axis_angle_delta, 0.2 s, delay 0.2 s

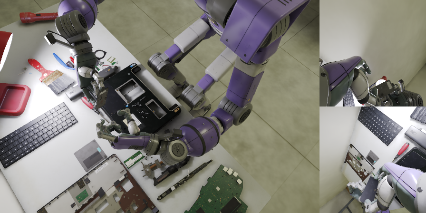R 539 9 199, 2 100 1, 32 1 -95, 44, tips 16 8 119, 15 89 119, 7 44 64, -10 42 58. L 552 67 195, -4 -99 15, -96 0 -27, 28, tips 16 -17 107, 16 -76 107, 7 -43 74, -10 -40 66. Base. Camera 655 340 788, -35 -30 -89, -76 65 8

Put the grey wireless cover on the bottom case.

right position: -1.8 0.8 -1.3; rotation: -0.06 -0.70 0.71 18.1; gripper: 2.9; thumb: -0.1 0.5 -0.1; index: 0.1 -1.1 -0.1; middle: 0.0 0.0 0.0; ring: 0.0 0.0 0.0
left position: 0.3 2.8 -1.0; rotation: 0.88 -0.28 0.37 9.9; gripper: 2.8; thumb: -0.1 0.1 0.0; index: 0.0 0.0 0.0; middle: 0.0 0.0 0.0; ring: 0.0 0.0 0.0
base: 0.0 0.0 0.0
